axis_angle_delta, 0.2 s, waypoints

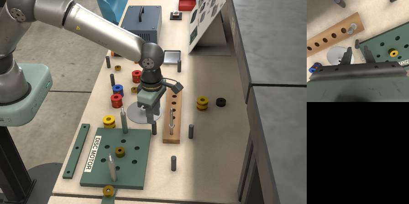R 623 -163 84, 0 0 -100, -34 -94 0, 34. Camera 726 -932 782, -10 76 -64, 99 10 -4

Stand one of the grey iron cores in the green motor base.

position: 0.0 0.1 -1.5; rotation: 0.20 -0.32 0.93 0.1
